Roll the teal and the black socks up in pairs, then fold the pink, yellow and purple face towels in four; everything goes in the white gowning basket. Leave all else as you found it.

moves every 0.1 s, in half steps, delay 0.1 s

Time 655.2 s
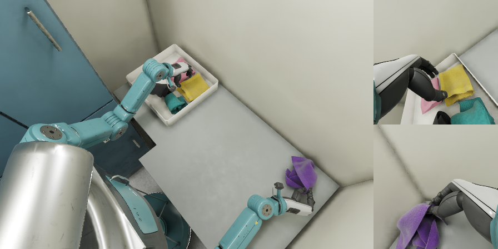C564 R600719280561544566574499432000t516537625i522549625m507548626e503701213 L482705403509599510434514426052t515487624i521420625m504420625e411692339

R479438508488486503500
R476442509488484503500
R477448512490484502500
R478454510491488500500
R483464510493492501500
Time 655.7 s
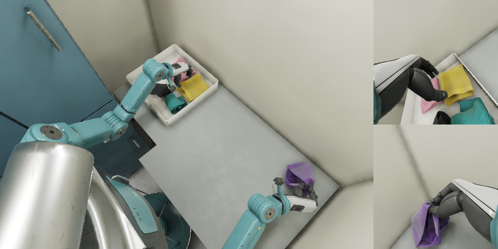C564 R594704282551553568582495443000t516537625i522549625m507548626e506700208 L482705403509599510434514426052t515487624i521420625m504420625e411692339

R489476506496494500500
R496490505
hold
hold
hold
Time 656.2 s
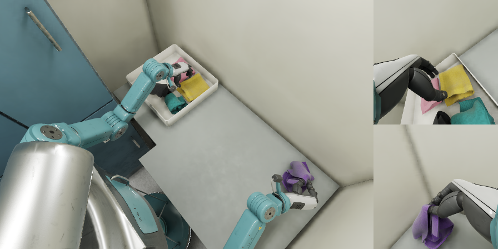C564 R592700284549555568584493446000t516537625i522549625m507548626e508699208 L482705403509599510434514426052t515487624i521420625m504420625e411692339

hold
hold
hold
hold
hold
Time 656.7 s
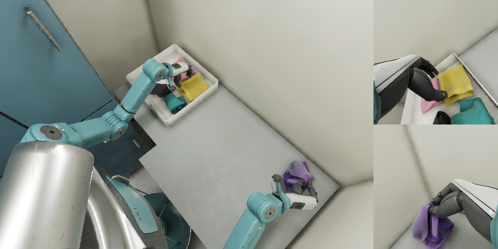C564 R592700284549555568584493446000t516537625i522549625m507548626e508699208 L482705403509599510434514426052t515487624i521420625m504420625e411692339

hold
R500498500
R498492505497498501500
R494480519496494500500e519490506
R488464538492488499500e529482513
R481448553487482499500e538476523
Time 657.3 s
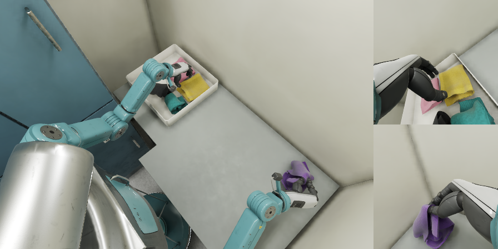C564 R591698286547556568585492448000t516537625i522549625m507548626e509698208 L482705403509599510434514426052t515487624i521420625m504420625e411692339

R472434564484478497500e545468531
R464424572480474496500e553458539 L500500500
R455414578476468494500e558448543
R443408580472464490500e559438545
R433404578469460486500e556428546
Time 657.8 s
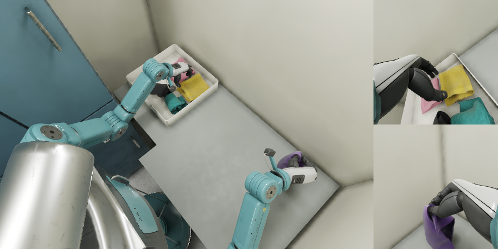C564 R583680303535565567593482469000t516537625i522549625m507548626e522689217 L482705403509599510434514426052t515487624i521420625m504420625e412692339

R423406571467458481500e555420544
R414410563466456478500e550416540
R409418554464454473500e546412534
R405428541466452468500e540412524
R408442525468454464500e534418513
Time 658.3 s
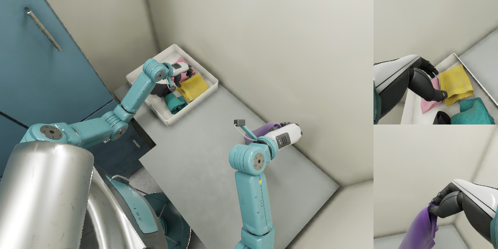C564 R561657321525580555591462514000t516537625i522548625m507548626e536667229 L482705403509599510434514426052t515487624i521420625m504420625e412692339

R415456509469458462500e530420502
R430472495474466465500m498489494e526430492
R450484485481474470500e522440484
R467494481486482477500e517456481
R481498483491490485500e512470483
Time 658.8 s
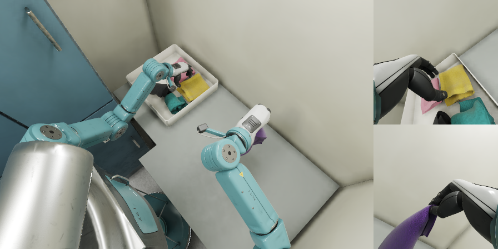C564 R542647322536583543564445553000t516537625i522548625m505547626e543648229 L482705403509599510434514426052t515487624i521420625m504420625e412692339

R491498490495496491500e507482490
hold
hold
hold
hold
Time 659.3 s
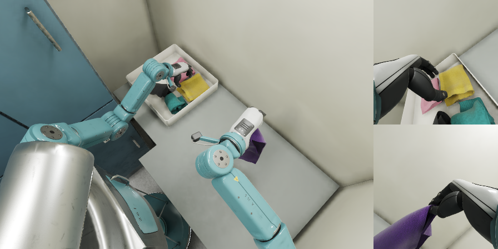C564 R539647320540582541557442559000t516537625i522548625m504547625e545643227 L482705403509599510434514426052t515487624i521420625m504420625e412692339

hold
hold
hold
hold
hold
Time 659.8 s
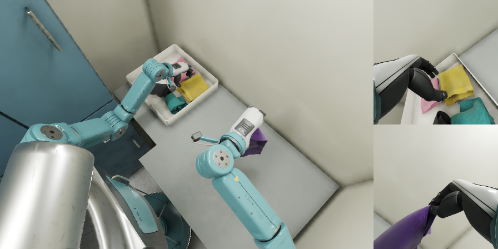C564 R539647320540582541557443559000t516537625i522548625m504547625e545644227 L482705403509599510434514426052t515487624i521420625m504420625e412692339

hold
hold
hold
hold
hold
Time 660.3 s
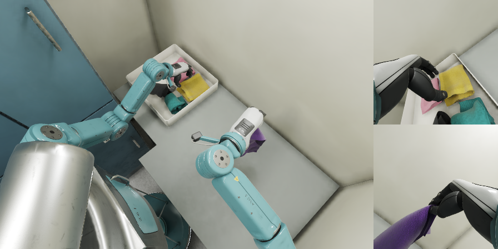C564 R539647320540582541557443559000t516537625i522548625m504547625e545644227 L482705403509599510434514426052t515487624i521420625m504420625e412692339

hold
hold
hold
hold
hold
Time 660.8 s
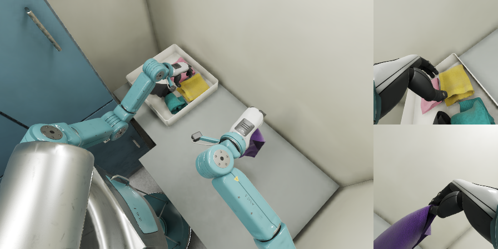C564 R539647320540582541557443559000t516537625i522548625m504547625e545644227 L482705403509599510434514426052t515487624i521420625m504420625e412692339

hold
hold
hold
hold
hold
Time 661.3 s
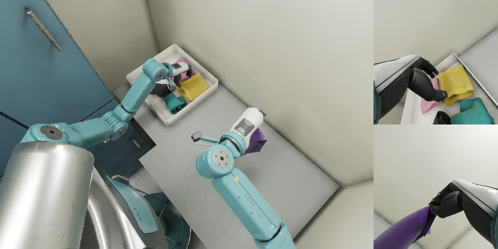C564 R539647320540582541557443559000t516537625i522548625m504547625e545644227 L482705403509599510434514426052t515487624i521420625m504420625e412692339

hold
hold
hold
hold
hold
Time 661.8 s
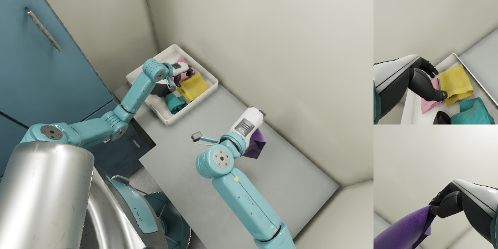C564 R539647320540582541557443559000t516537625i522548625m504547625e545644227 L482705403509599510434514426052t515487624i521420625m504420625e412692339

hold
hold
hold
hold
hold
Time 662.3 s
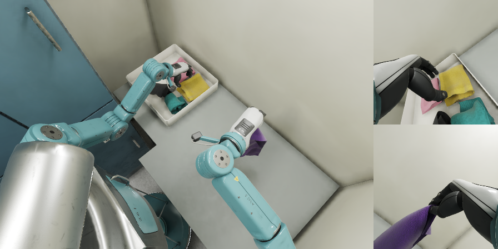C564 R539647320540582541557443559000t516537625i522548625m504547625e545644227 L482705403509599510434514426052t515487624i521420625m504420625e412692339

hold
hold
hold
hold
hold
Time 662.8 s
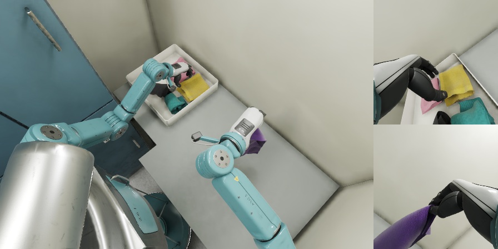C564 R539647320540582541557443559000t516537625i522548625m504547625e545644227 L482705403509599510434514426052t515487624i521420625m504420625e412692339

hold
hold
hold
hold
hold
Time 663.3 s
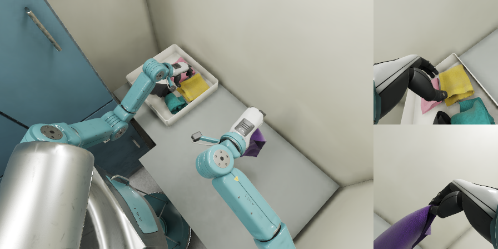C564 R539647320540582541557443559000t516537625i522548625m504547625e545644227 L482705403509599510434514426052t515487624i521420625m504420625e412692339

hold
hold
hold
hold
hold
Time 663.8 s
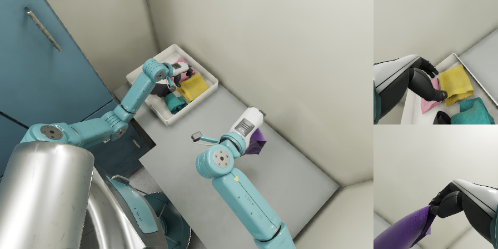C564 R539647320540582541557443559000t516537625i522548625m504547625e545644227 L482705403509599510434514426052t515487624i521420625m504420625e412692339

hold
hold
hold
hold
hold
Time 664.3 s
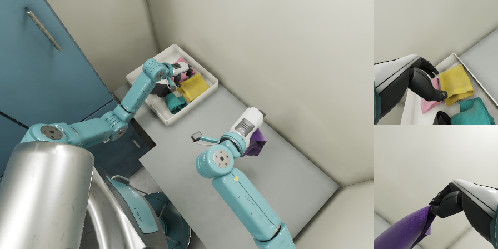C564 R539647320540582541557443559000t516537625i522548625m504547625e545644227 L482705403509599510434514426052t515487624i521420625m504420625e412692339

hold
hold
hold
hold
hold
Re493528506
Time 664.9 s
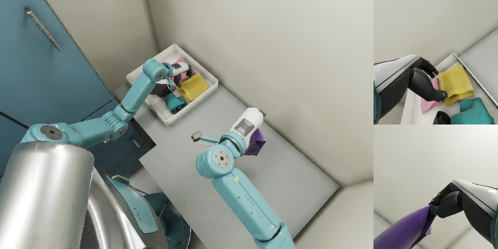C564 R539647320540582541557443559000t516537625i522548625m504547625e545644227 L482705403509599510434514426052t515487624i521420625m504420625e412692339

Re479564517
Re470582524
R500500500e462582527
Re453580532
Re445578535
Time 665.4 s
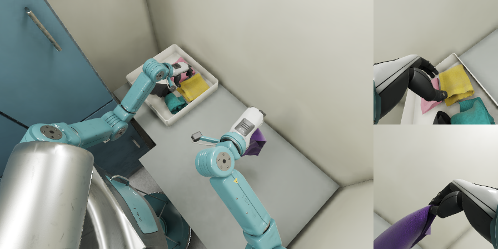C564 R539647320540582541557443559000t516537625i522548625m504547625e539658231 L482705403509599510434514426052t515487624i521420625m504420625e411692339

Re440572537
Re433566538
Re425560541
Re426548540
R500500500e453528523
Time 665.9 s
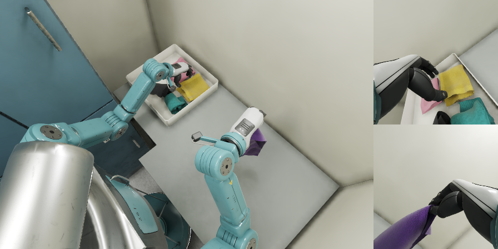C564 R539646320540582541557443559000t516537625i522548625m504547625e522677241 L482705403509599510434514426052t515487624i521420625m504420625e412692339

Re483510508
hold
hold
hold
hold
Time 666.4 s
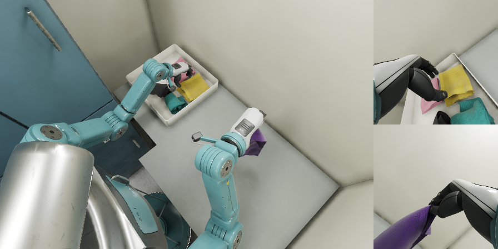C564 R539646320540582541557443559000t516537625i522548625m504547625e516680245 L482705403509599510434514426052t515487624i521420625m504420625e412692339

hold
hold
hold
hold
hold
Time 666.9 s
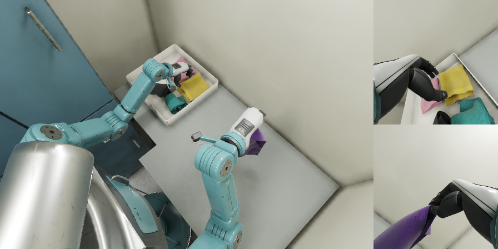C564 R539646320540582541557443559000t516537625i522548625m504547625e516680245 L482705403509599510434514426052t515487624i521420625m504420625e412692339

hold
hold
R500500500502502501500e504500495
R503500499505504504500e510498493
R503500497510508507500e514496489
R503500497514510508500e515496487
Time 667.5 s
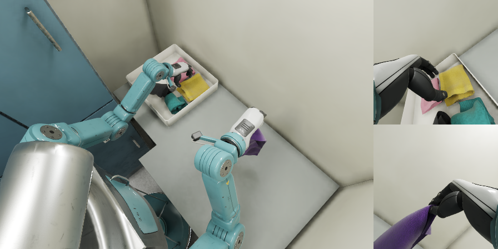C564 R540646319539582542560442556000t516537625i522548625m504547625e517680244 L482705403509599510434514426052t515487624i521420625m504420625e412692339

R503500497516512509500e515496487
R503502497517514512500e514498489
R503502497519516513500e511496490
R503500497519516513500e511496490
R503500497519516511500e511494490
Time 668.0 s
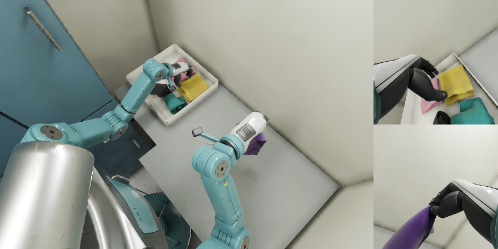C564 R541647319538578550571441538000t515537625i522548625m504547625e521679241 L482705403509599510434514426052t515487624i521420625m504420625e412692339

R503500497519516513500e513496490
R504500495519514513500e510496493
R503502497519514513500
R503502497519516513500
R503502497519516513500
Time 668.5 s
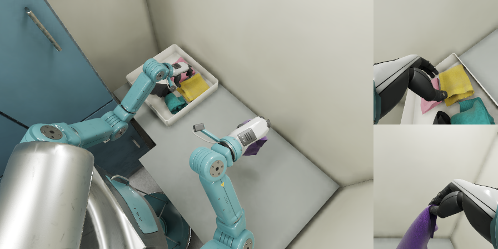C564 R541647318537573558582445517000t515537625i522548625m504547625e522679239 L482705403509599510434514426052t515487624i521420625m504420625e412692339

R503500497519516511500e487510505
R503502497519516511500
R503502497519516513500
R503502497519516513500
R503500497519516513500
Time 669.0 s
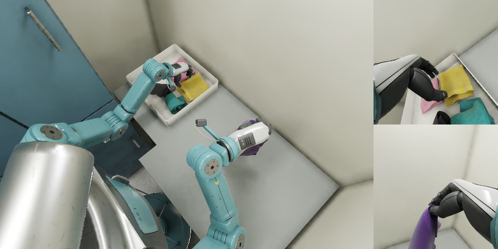C564 R543647318538566565588453496000t515537625i522548625m504547625e518682241 L482705403509599510434514426052t515487624i521420625m504420625e412692339

R503500497519516511500
R503500497519516511500
R501502498519516513500
R501502498519514513500
R503502497519514513500
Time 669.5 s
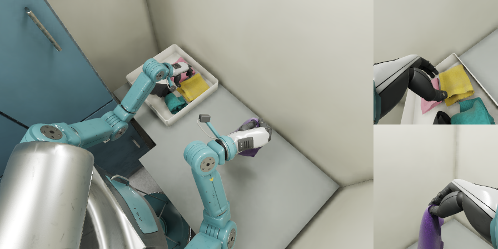C564 R543647317541558570591466475000t515537625i522548625m504547625e512684244 L482705403509599510434514426052t515487624i521420625m504420625e412692339

R503502497519516511500e488502508
R503502497519516511500e499494506
R503500499519516513500e508490506
R503500497519516513500e513488506
R503500497519516513500e511488505
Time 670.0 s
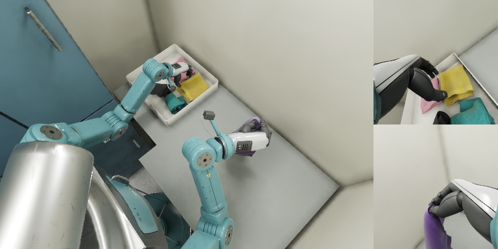C564 R544647317545550574589481458000t515537625i522548625m504547625e510684246 L482705403509599510434514426052t515487624i521420625m504420625e412692339

R503502499517514512500
R501502498517514512500e501492507
R501502498516512509500e509490504
R503500499510508507500
R503500499507506505500
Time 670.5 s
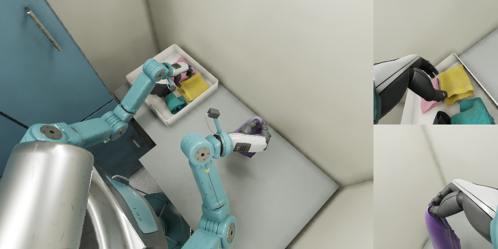C564 R545647316550543575584497445000t515537625i522548625m504547625e512682247 L482705403509599510434514426052t515487624i521420625m504420625e412692339

hold
hold
hold
hold
hold
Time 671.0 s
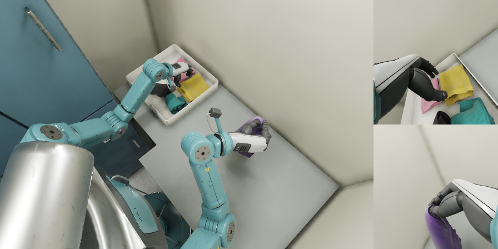C564 R545647316551542575583499444000t515537625i522548625m504547625e512681248 L482705403509599510434514426052t515487624i521420625m504420625e412692339

hold
hold
hold
hold
hold
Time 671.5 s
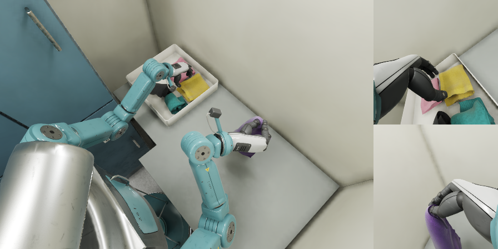C564 R545647316551542575583499444000t515537625i522548625m504547625e512681248 L482705403509599510434514426052t515487624i521420625m504420625e412692339

hold
hold
hold
hold
hold
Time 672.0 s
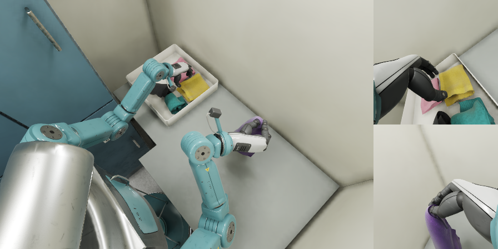C564 R545647316551542575583499444000t515537625i522548625m504547625e512681248 L482705403509599510434514426052t515487624i521420625m504420625e412692339

hold
hold
hold
hold
hold
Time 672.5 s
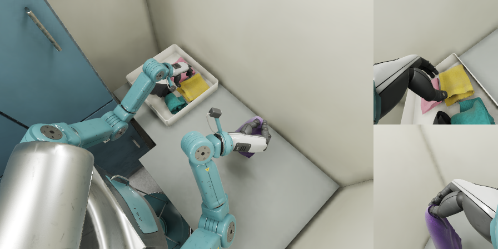C564 R545647316551542575583499444000t515537625i522548625m504547625e512681248 L482705403509599510434514426052t515487624i521420625m504420625e412692339

hold
hold
hold
hold
hold
